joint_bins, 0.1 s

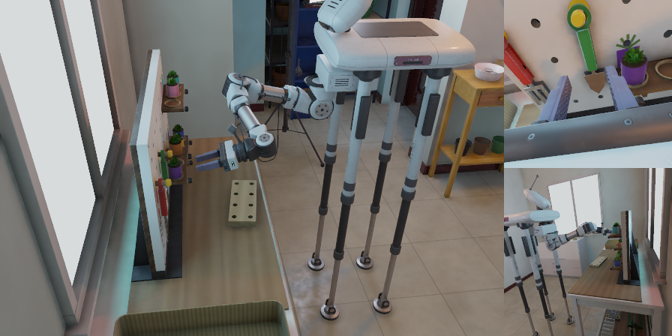R joints -4 108 -95 106 -147 102 104, 721 416 306, 97 4 -23, 4 -100 -1, 46. Torso joints 619. Base. Camera 669 1679 1116, -8 -83 -55, -100 9 0

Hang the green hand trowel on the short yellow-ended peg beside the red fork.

127 129 131 134 130 135 130 194 128 128 128 128
